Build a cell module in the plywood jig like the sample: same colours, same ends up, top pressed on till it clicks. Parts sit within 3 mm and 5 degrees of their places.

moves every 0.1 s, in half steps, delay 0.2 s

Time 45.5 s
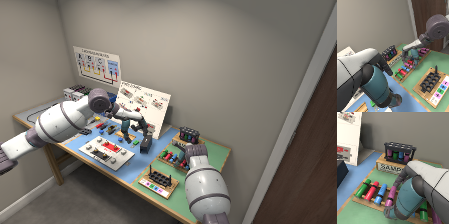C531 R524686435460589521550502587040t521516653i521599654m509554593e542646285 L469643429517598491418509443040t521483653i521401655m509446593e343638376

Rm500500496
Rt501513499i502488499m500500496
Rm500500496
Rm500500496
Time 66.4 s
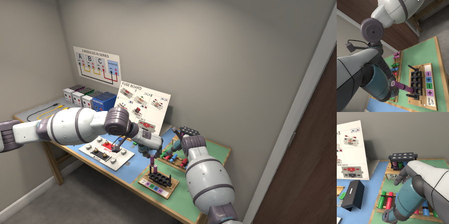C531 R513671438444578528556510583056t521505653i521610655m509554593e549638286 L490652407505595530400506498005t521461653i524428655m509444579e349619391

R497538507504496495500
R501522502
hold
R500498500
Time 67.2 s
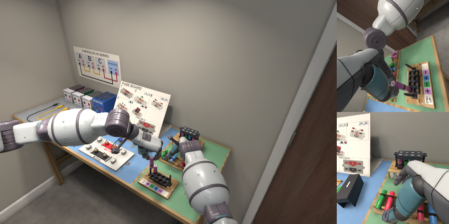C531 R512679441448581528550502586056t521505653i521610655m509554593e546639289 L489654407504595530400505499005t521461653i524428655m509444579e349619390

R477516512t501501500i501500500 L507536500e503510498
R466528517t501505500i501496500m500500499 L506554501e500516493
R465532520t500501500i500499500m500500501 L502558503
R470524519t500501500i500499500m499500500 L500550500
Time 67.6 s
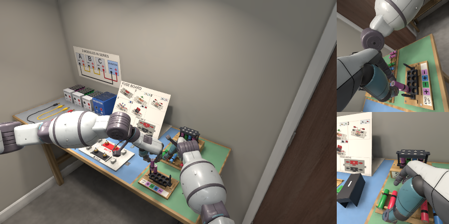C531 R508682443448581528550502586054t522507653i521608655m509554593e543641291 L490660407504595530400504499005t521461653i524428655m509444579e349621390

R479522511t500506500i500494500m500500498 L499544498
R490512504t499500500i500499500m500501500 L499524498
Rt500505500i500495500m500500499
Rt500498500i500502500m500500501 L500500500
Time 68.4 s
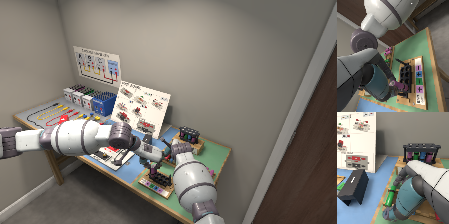C531 R504687446448581529550502586049t522510653i521605655m508554592e539642294 L490669407504595530400505499005t521461653i524428655m509444579e349624388

Rt500505500
L500502500
Rt500504500i500496500 L498504501
Rt500504500i500496500 L498508501
Ri500495500 L500508500
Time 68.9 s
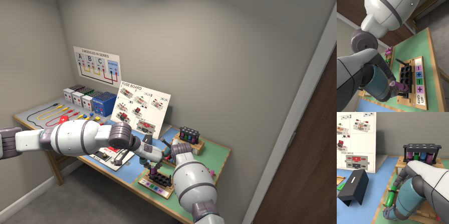C531 R503687446448581529550502586044t522514653i521602655m508555593e539642294 L490669407504595530400505499005t521461653i524428655m509444579e349624388

Rt500504500i500495500 L502508499
Rt500502500i500497500 L500504500
Rt500507499i501493499m500500497
Rt500511499i501489499m500499496
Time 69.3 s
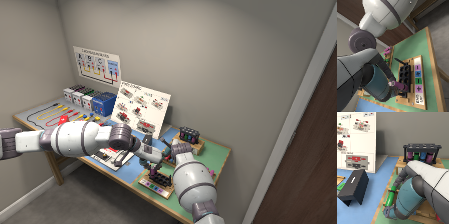C531 R503687446448581529550502586040t522516654i521599655m508555593e539642294 L490671407504595530400505499005t521461653i524428655m509444579e349625387

hold
Rt501513499i502488499m500500496 L500502500
Rm500500496 L500506500t503488497
Ri501488499m500500496 L500510500
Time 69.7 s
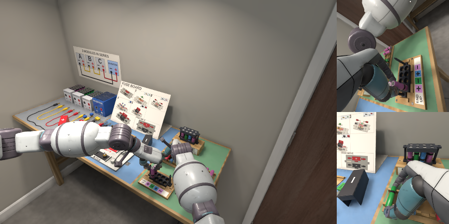C531 R504687446448581529550502586038t521517653i521597655m508554589e539642294 L490671407504595530400505499005t521461653i524428655m509444579e348625387

Rm500500496 L500512500
hold
Rm501500496 L499504498
hold
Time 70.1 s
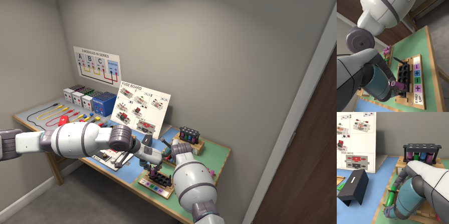C531 R503687446448581529550502586038t521517653i521597655m508554584e539642294 L490673407504595530400505499005t522461653i524428655m509444579e348626387

Rm500501497
hold
Lt501494499i501506499
Rm500501499 Lt501500500i500501500
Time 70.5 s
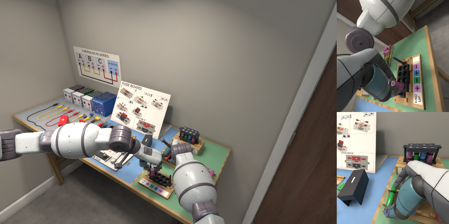C531 R503687446448581529550502586039t521517653i521597655m509555580e539642294 L490673407504595530400505499005t522461653i524428655m509444579e348626387

Lt500501500i500499500
L500504500t500501500
Lt500501500
Li500499500
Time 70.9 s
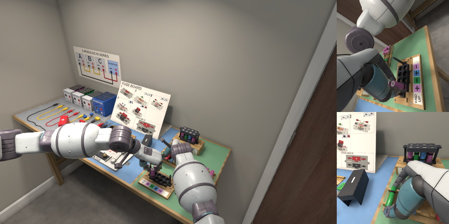C531 R503687446448581529550502586039t521517653i521597655m509556579e539642294 L490673407504595530400505499008t522463653i524427655m509444579e348626387

Lt500505500i499495500m500500501
Lt500510500i498487499m500499504
Lt500511500i498486499m500502508
Lt500508500i499489500m500502510
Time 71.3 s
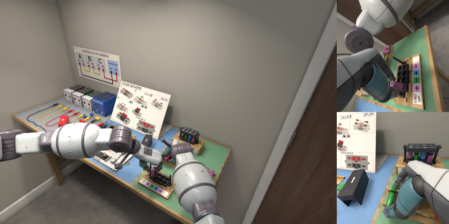C531 R504687446448581529550502586039t521517653i521597655m509556579e539642294 L490673407504595530400505499011t521466653i524424655m509444579e348626387

Lt500503500m500501506
Lm500499504
R503490498 Lt500499500m500500503
R510476494 Lm500500503
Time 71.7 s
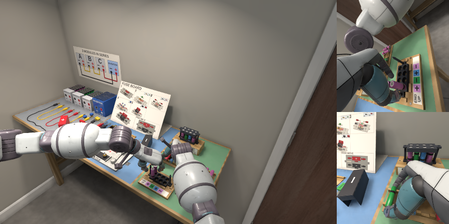C531 R504687446448581529550502586039t521517653i521597655m509556579e539642294 L490673407504595530400505499026t521475653i522411655m509445589e348626387

R519452488502498499500
R526430478506496498500e542478476 Lm500500502
R524426470512490497500
R516440461521482496500
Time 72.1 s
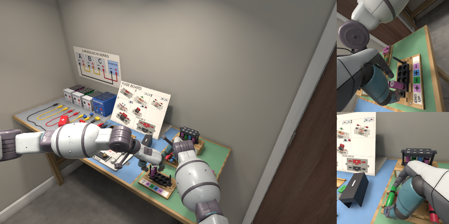C531 R506680445449581529550501587039t521517653i521597655m509556579e541641292 L490673407504595530400505499026t521474653i522411655m509445592e348626387

R505460459527476497500 L500492500
R501468461528474496500 L500474500
R501470464530474495500 L500450507496498500500
R500472462531474497500 L498436515491494501500
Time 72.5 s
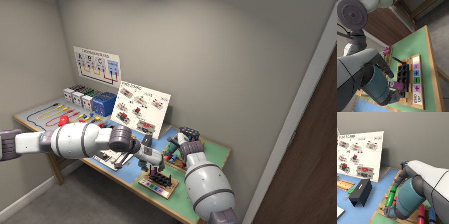C531 R509668437447578535538486591039t521517653i521597655m509556579e550639283 L490672407504595530400505499025t521474653i522411655m509445593e348626387

R500476462529474498500 L497436528484486501500
R499474465529474498500 L495450537477480501500
R500476467528474496500 L493464545474476500500
R501478468526476495500e498520468 L492470548474476500500
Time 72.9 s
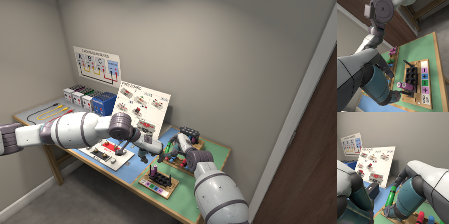C531 R508661429442571541519462591039t521517653i521597655m509556579e560634272 L489659411502598520401504490025t521474653i522411655m509445593e350620390

R499478469526478495500e465564468 L491470546474476500500
R500476467528476496500 L490468547472476501500
R501474464529474498500 L489468550472476501500
R502472466531474497500 L492466550472474501500e513476513
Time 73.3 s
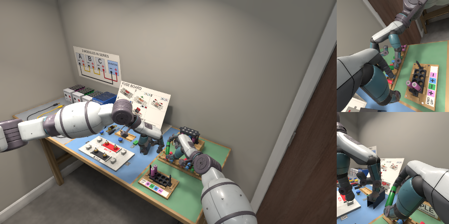C531 R508657423439566544504448585039t521517653i521597655m509556579e559638267 L488654419500600503403501475025t521474653i522411655m509445593e351618392

R500476467531474497500 L492468550472474501500
R499478469527476497500 L490468551472474501500
R499480472522478498500 L490468551472474501500
R499484479518484498500 L491470549472474501500
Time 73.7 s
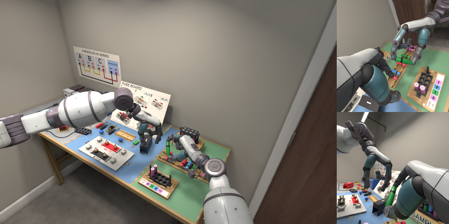C531 R508651416433558546488430571039t521517653i521597655m509556579e549650263 L486647428501599483409494459025t521474653i522411655m509445593e354614394

R499492487512488500500 L500468540472476501500
R498496494 L526470514477478501500
L554470484482482502500
R502500499500500500500 L570478460491490501500
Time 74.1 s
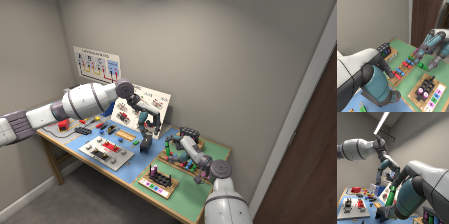C531 R508648412429554545481423561039t521517653i521597655m509556579e545654264 L486639436506592462419482444025t521474653i522411655m509445593e360611397

L569486451
L552494459
L534494471
L516496488
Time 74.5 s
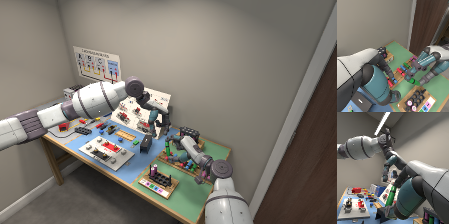C531 R508648412429554545481423561039t521517653i521597655m509556579e545654264 L498636428507591458421480442025t521474653i522411655m509445593e368612398

hold
hold
R500500500t500513499i502488499
L501502497t500498500i500504500
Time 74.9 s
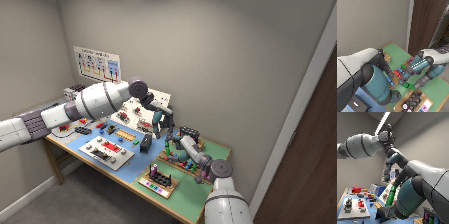C531 R508648412429554545481423561039t521517653i521597655m509556579e545654264 L501636426508591459421480442025t521474653i522411655m509445593e372612398

L505506490t500495500i500506500
L511510484499500503500i501506500
L515516476499502503500t500496500i501507500
L516520473t500496500i501506500
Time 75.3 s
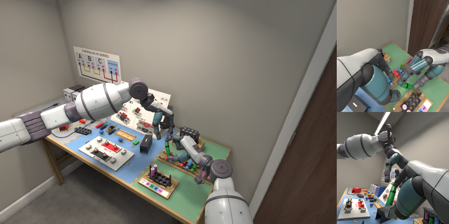C531 R508648412429554545481423561039t521517653i522597655m509556579e545654264 L502636425507591459421480442020t521471653i522415655m509445593e372612397

L511522476t500496500i501506500e503506498
L506516484t500496500i501506500
L503508493t500496500i501506500
L501504497t500496500i500506500
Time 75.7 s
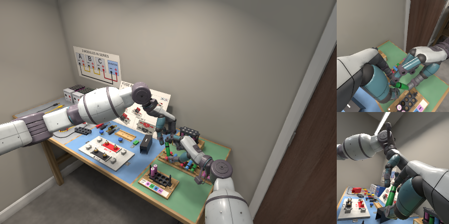C531 R508648412429554545481423561039t521517653i522597655m509556579e545654264 L505640420506591458421479442011t522466653i524423655m509445593e373614397

Lt499495500i500506500
Lt500495500i500501499
Lt500499500i501504499
Lt500496499i501508498m500500499
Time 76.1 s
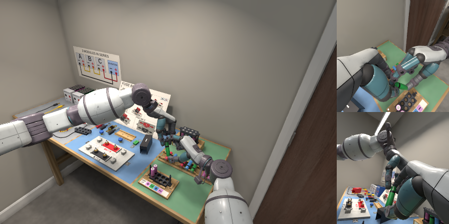C531 R508648412429554545481423561039t521517653i522597655m509556579e545654264 L505641420506591458421479442006t521462654i524427656m509445593e373614397

Lt501492497i502513496m500501496
Lt501489496i502515495
Lm500500496
Lt501489497i502513496m500500496
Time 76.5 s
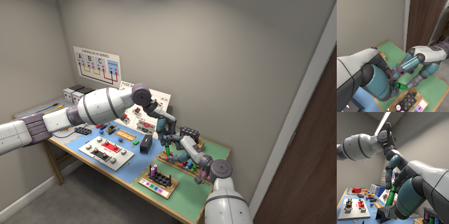C531 R508648412429554545480423561039t521517653i522597655m509556579e545654264 L505641420506591458421479442004t521461653i524428655m509446591e373614397

Lm500500496
Lm500500496
Rt501509499i500491499 Lm500500496
R500502500t500503500i500497500 L499502498
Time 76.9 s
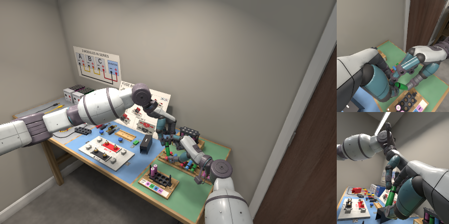C531 R508648412429554545481423561039t521517653i522597655m509556579e545654264 L505641420506591458421479442004t522461653i524428655m509446585e373614397

Rt500499500i500501500 Lm500500496
R499502498 L499502498
R499502498t499499500i500501500 L499500498
Ri500501500 L498502497m500499498
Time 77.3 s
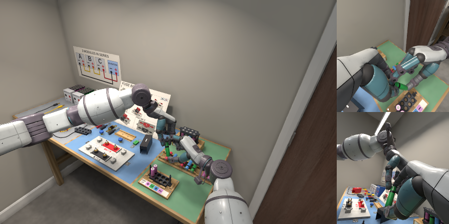C531 R508648412429554545481423561041t521516654i522599655m509556579e544655264 L505641419506591458421479442004t521461653i524428655m509446581e373615397

R499502498t499497500i500503500
R499502498t500493500i500507500m500499505 L497502499
R501500497t501490500i500510500m500498509
R512492490t501493500m500498509
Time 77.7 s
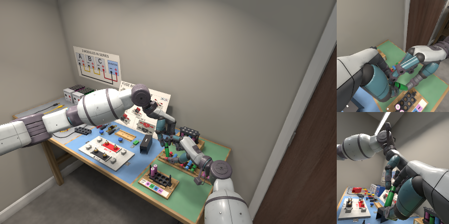C531 R508648412429554545481423561044t521514654i522601655m509556579e544655263 L505642419506591458421479442005t521461653i524429655m509445579e373615397

R527480483m500500507 L498500501
R549470473497502499500m500500505e537478472 L493506504
R560472471491508501500m500501504e546470464 L485512507501500502500
R557492485481516500500 L480516506507498503500
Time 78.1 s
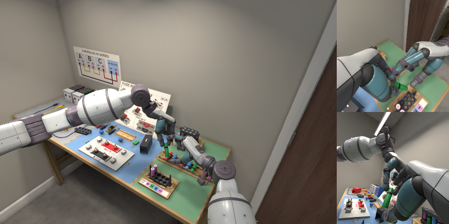C531 R513645409429554545481423561056t522506654i522610655m509554590e548653260 L504642419506591458421479442005t521461653i524429655m509445579e372615396

R542512502476520499500 L479514501512498504500
R535526511474524500500m500500501 L486514493519496507500
R532532513472526501500 L493510485523494509500
R535530513471526499500 L499504479525494510500
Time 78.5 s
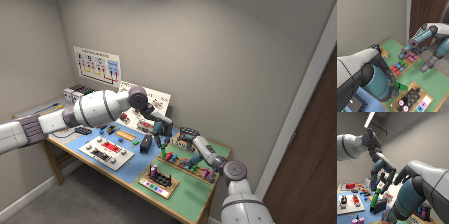C531 R523647408435561545490434575056t521506654i522610655m509555593e557646254 L500646420504594466423481439005t521461653i524429655m509445579e368615396

R536528512471526499500 L499506479525494510500
R535530513471526499500 L499508479525496510500
R533530514471526499500 L497508481525496510500
R533528514473526498500e540434510 L497506481525494510500t503488497
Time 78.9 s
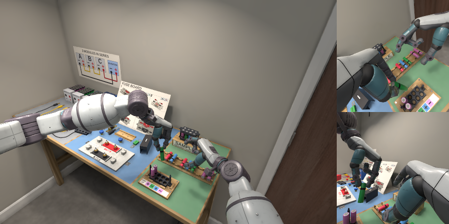C531 R530653410443570542505451587056t521506654i522610655m509554593e566634252 L499647417498599483427487433005t521461653i524429655m509445579e368614396

R535528513473526498500e530444514 L497508481525494510500
R535530513471526499500e519460519 L498510478525494510500
R536530515471526499500e506478525 L498510478525494510500
R534530516471526499500e499490529 L499510479524496508500
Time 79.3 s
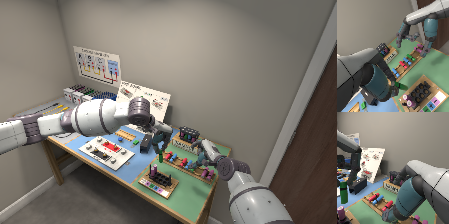C531 R537659413450577538519467592056t521506654i522610655m509554593e571625254 L499649414493600499430494429005t522461653i524429655m509445579e370614397

R534528516471526499500e494494532 L500508481523496509500
R534532516471526499500e494496535 L498510485520496509500
R534530516473526498500 L500508488516496506500
R530538514476524499500 L500516493510498505500
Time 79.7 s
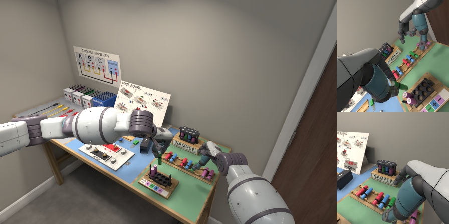C531 R545666416456585529538488592056t521506654i522610655m509554593e572622261 L498651410486598516433503426005t522461653i524429655m509445579e374615397

R525542513480518499500 L500516496
R514542507487510499500 L499512498
R506536501
R500520500499502498500
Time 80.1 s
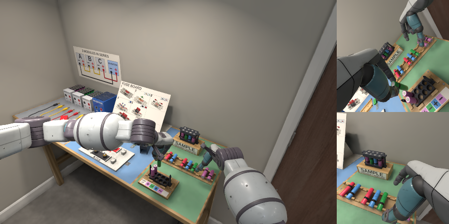C531 R550674418459589522549501587056t521506654i522610655m509554593e570622267 L498653409484596521434505425005t522461653i524429655m509445579e375616396

R500506500
R500498500
hold
R497504502t500501500i500499500 L500504500
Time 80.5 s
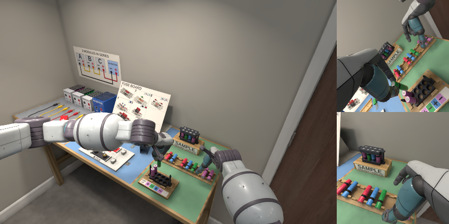C531 R551677418460589522551501586056t522506654i522610655m509554593e568624268 L498654409484596521434505425005t522461653i524429655m509445579e375616396

R490510506t500504500i500496500 L504518500
R480522513 L506536498497498499500e502510496
R472534520t500499500i499500500 L504552500e500516493
R469538522t500503500i500497500m500500499 L499554503e496518490
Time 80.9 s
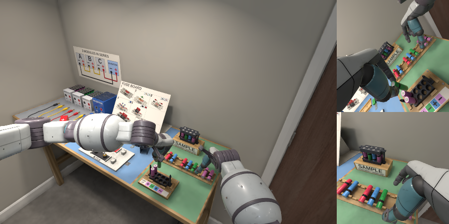C531 R549680419460589522550501586052t522508654i522607655m509554593e567625269 L498657409484597520434504425005t522461653i524429655m509445579e375618395

R473534517500498500500t500500499i500499500m499500500 L498550501
R484528508t500501500i500499500m500500499 L498536501
R492516503500500500500t500506500i500494500m500500498 L501520497
Rt500501500i500501500m500500501 L501506497
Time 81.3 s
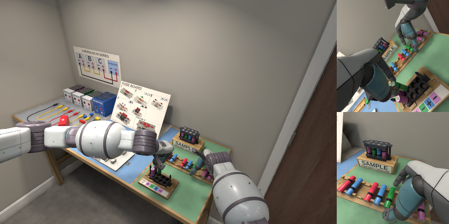C531 R544686423460589521550502587051t522509653i522605655m508554593e563628273 L498667410484597519434504425005t522461653i524429655m509445579e375621394

Rm500500501
hold
Rt500502500i500498500
Rt500505500i500496500 L498502501498502501500
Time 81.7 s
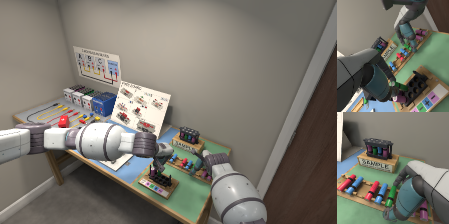C531 R543687423460589521550502587049t522510653i522606655m508554593e563629273 L498668409484597519434504425005t522461653i524429655m509445579e375622393

L500504500
Rt500505500i500496500 L500506500
Rt500504500i500496500 L500508500
Rt500504500i500496500 L500508500
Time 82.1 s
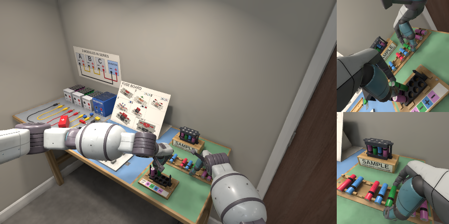C531 R543687423460589521550502587043t522515653i522602655m508555593e563629273 L498669409484597519433503425005t522461653i524429655m509445579e374622393

Rt500499500i500500499 L500508500
Rt500503500i500496500m500500499
Rt500508499i501492499m500500496
Rt500512499i501488499
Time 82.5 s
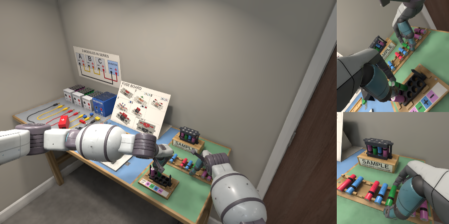C531 R543687423460589521550502587041t522516653i522600654m508555593e563629273 L498670409484597519434503425005t522462653i524429655m509445579e374623393

Rm500500496
Rt500513499i501488499m500500496 L500502500
Rm500500496 L500506500
Rm500500496 L500510500
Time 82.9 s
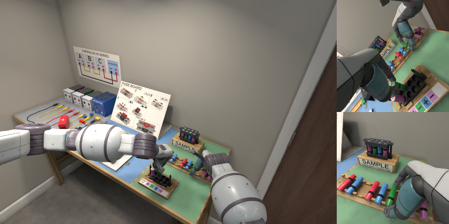C531 R543687423460589521550502587038t522518653i521598654m508555588e563629273 L498670409484597519434503425005t522462653i524429655m509445579e374623393

Rm500500496 L500512500
L500510500
Rm500500496
hold
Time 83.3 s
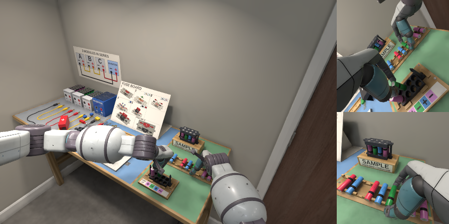C531 R543687423460589521550502587038t521518653i521598654m508555583e563629273 L498672409484597519434503425005t522461653i524429655m509445579e374624392

hold
Rt501512499m500501498
R500496500 L500502500t501492498i501509497
R500480500 Lt500498499i500503499
R500458500498500501500 Lt500501500i500499500
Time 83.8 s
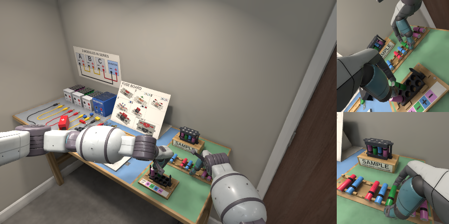C531 R543687423460589521550502587038t521518653i521598654m508555579e563629273 L498672409484597519434503425005t522462653i524429655m509445579e374624392

R496432500499504506500e517472501
R490424499496510512500e517472501 Lt501501500i500499500
R481438496493516519500e508484502 Li500499500
R475464495490522525500e499498503 Lt500503500i499497500
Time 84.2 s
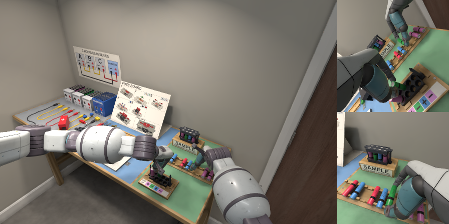C531 R542675423457588522553505585039t521518653i521598654m508556579e566624273 L498673409484597519434503425007t522463653i524427655m509445579e374624392

R472478494489524528500 Lt500507500i499490499m500502504
R472482494489524528500 L500498500t499510500i498487499m500503505
R472482494489524528500 L500488500t500511500i499487499m500501509
R472482494491524530500 L500478500i499492500m500500506
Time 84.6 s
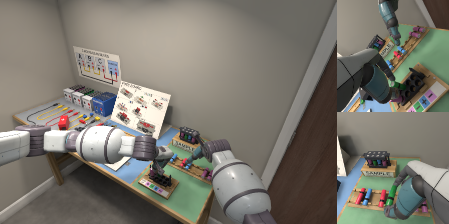C531 R537669422447581524562519576039t521518653i521598654m508556579e566624273 L498673409484597519434503425014t522468653i523421655m509446581e374624392

R472482494491524530500 L500466500m500499507
R473484491489524528500 L498456501501500497500t500501500m499499505e498478511
R473484491489524528500 L494446509503500493500t500499500m499499504
R471482492489524528500 L488442515502502489500t500498500
